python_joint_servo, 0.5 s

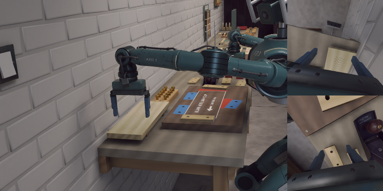R joints 116 110 -97 129 -85 109 -55, 247 -447 81, 0 1 -100, 97 -25 0, 70. L joints 115 49 -113 64 107 -93 -78, 546 407 126, 0 -1 -100, 100 0 0, 110. Torso joints 254. Base. Camera 114 1540 523, 31 -91 -27, -95 -30 -6
right.servo_j([2.033, 1.914, -1.699, 2.244, -1.488, 1.905, -0.959])
right.gripper.move(0.070)
left.servo_j([2.002, 0.861, -1.980, 1.118, 1.863, -1.627, -1.361])
left.gripper.move(0.110)
torso.move(0.254)
base.move(0.000, 0.000, 0.000)

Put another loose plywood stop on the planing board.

right.servo_j([1.770, 2.067, -1.478, 2.112, -1.514, 1.851, -1.420])
left.servo_j([2.003, 0.860, -1.980, 1.117, 1.863, -1.628, -1.361])
torso.move(0.253)
